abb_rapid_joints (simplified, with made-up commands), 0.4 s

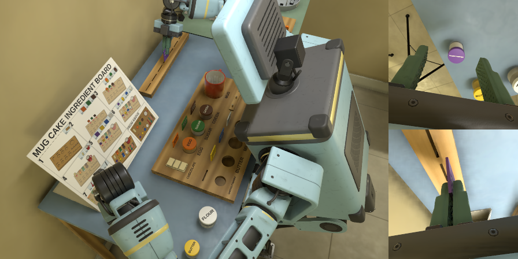R joints 124 39 -77 64 -73 91 -64, 642 -258 98, 0 42 -91, -100 -1 -1, 3. L joints 131 80 -74 111 100 -112 -3, 413 447 145, 0 0 -100, -59 -81 0, 64. Torso joints 321. Base. Camera 143 640 941, 22 -54 -81, -93 -37 -1
T_ROB_R: MoveAbsJ [123.5,39.2,-77.0,63.7,-73.1,91.4,-63.9], v10, fine, tool0;
T_ROB_R: g_MoveTo 2.6;
T_ROB_L: MoveAbsJ [130.8,80.4,-73.7,111.1,100.4,-112.2,-3.0], v10, fine, tool0;
T_ROB_L: g_MoveTo 64.3;
Set_torso [320.5];
Set_base [0.0,0.0,0.0];

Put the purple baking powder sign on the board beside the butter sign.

T_ROB_R: MoveAbsJ [123.3,41.6,-75.9,84.6,-72.9,87.1,-45.9], v300, fine, tool0;
T_ROB_R: g_MoveTo 0.3;
T_ROB_L: MoveAbsJ [130.8,80.4,-73.7,111.0,100.4,-112.2,-3.0], v10, fine, tool0;
Set_base [-0.2,-0.2,0.0];
